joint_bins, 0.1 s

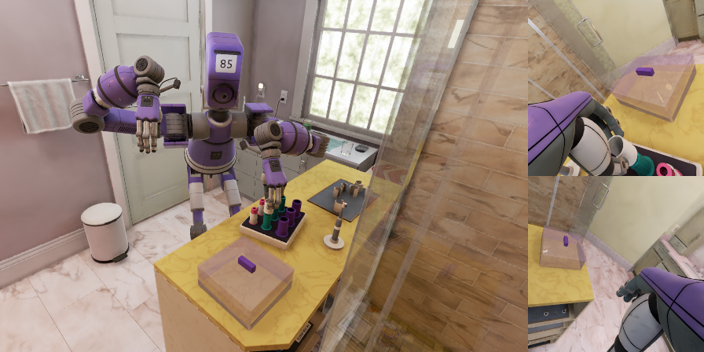R joints 158 67 -65 124 95 -110 63, 419 -251 289, 0 0 -100, 99 -14 0, 96, tips 15 -12 123, 21 106 124, 4 106 125, -13 107 122. L joints 128 34 -71 106 59 -95 66, 596 82 138, 0 0 -100, -100 -3 0, 25, tips 14 -27 124, 24 -67 125, 6 -68 125, -10 -43 56. Torso joints 218. Base. Camera 1283 -199 621, -83 31 -47, 30 95 8

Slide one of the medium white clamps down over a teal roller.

128 128 128 128 128 128 128 255 128 128 128 128 128 128 128 128 128 128 128 128 126 129 128 129 127 129 128 28 128 128 128 128 128 128 128 128 128 128 128 128 128 128 128 128
